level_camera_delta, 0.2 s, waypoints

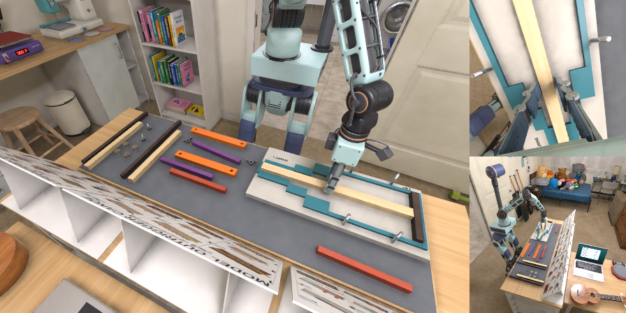R 281 539 432, 0 100 0, -42 0 -91, 33. Base. Camera 610, -1 71 71, 100 1 0

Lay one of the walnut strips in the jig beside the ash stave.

R467480513501500502499 B500500500
